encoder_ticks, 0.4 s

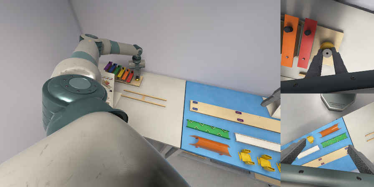R joints 112 31 -89 112 -68 95 -99, 511 -107 1268, 0 0 -100, 0 100 0, 128. L joints 59 68 -84 70 87 -64 -120, 542 647 838, 0 0 -100, 85 -53 0, 27. Torso joints 832. Base. Head 51 52. Camera 103 60 1549, 38 47 -80, 78 -63 0
3317,2406,1039,3319,1271,3125,926,128,2715,2818,1087,2840,3037,1323,682,27,832,0,0,2048,2627,2645

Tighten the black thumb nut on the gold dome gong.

3317,2406,1038,3319,1270,3124,926,128,2720,2816,1077,2835,3042,1327,170,0,833,0,0,2048,2627,2645
